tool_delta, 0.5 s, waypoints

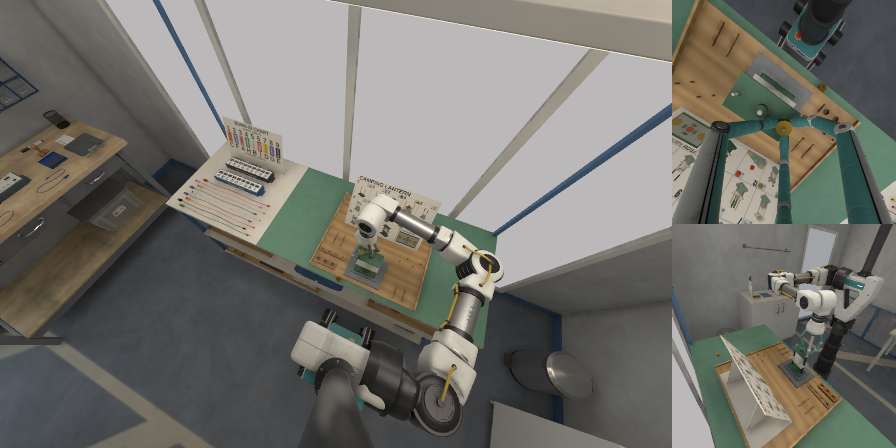R 112 933 365, 0 100 0, -95 0 32, 19, tips 0 -16 199, 14 8 199, -13 8 199. Base. Camera 1135, 0 88 48, 100 0 0

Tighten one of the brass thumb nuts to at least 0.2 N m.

R500500500500500500509t500495500i504502501m496502501 B500500500
